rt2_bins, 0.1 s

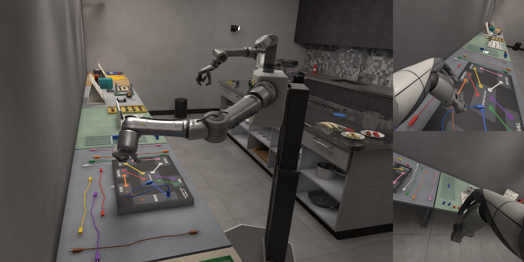R 462 -369 406, -1 7 -100, 100 9 0, 14, tips 16 29 122, 18 72 124, 7 47 80, -11 43 72. L 636 531 203, -21 -59 -78, -94 33 0, 19, tips 16 -26 122, 17 -75 124, 7 -47 80, -11 -43 71. Base. Camera 154 1682 759, 16 -94 -32, -98 -18 4

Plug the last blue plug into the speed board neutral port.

0 128 128 128 128 128 128 219 128 128 128 128 128 128 128 128 128 128 128 128 128 128 128 128 128 128 207 128 128 128 128 128 128 128 128 128 128 128 128 114 147 120
